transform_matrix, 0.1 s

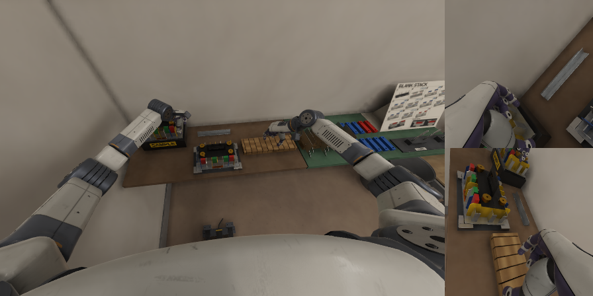R 580 -321 149, 0 0 -100, 66 75 0, 39, tips 15 9 124, 15 84 126, 7 44 74, -10 40 66, -22 39 59. L 717 137 169, 0 0 -100, -96 28 0, 40, tips 15 -9 124, 15 -84 125, 6 -44 74, -10 -40 67, -21 -39 60. Base. Head -7 53. Camera 123 -9 745, 59 -7 -80, -12 -99 0
right matrix: -0.752 0.659 0.002 0.580 0.659 0.752 0.004 -0.321 0.001 0.004 -1.000 0.149; gripper: 0.039; thumb: 0.015 0.009 0.124; index: 0.015 0.084 0.126; middle: 0.007 0.044 0.074; ring: -0.010 0.040 0.066; little: -0.022 0.039 0.059
left matrix: -0.276 -0.961 -0.002 0.717 -0.961 0.276 0.002 0.137 -0.001 0.002 -1.000 0.169; gripper: 0.040; thumb: 0.015 -0.009 0.124; index: 0.015 -0.084 0.125; middle: 0.006 -0.044 0.074; ring: -0.010 -0.040 0.067; little: -0.021 -0.039 0.060
base: 0.000 0.000 0.000
head: -0.119 0.930

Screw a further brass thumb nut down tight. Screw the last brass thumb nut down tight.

done
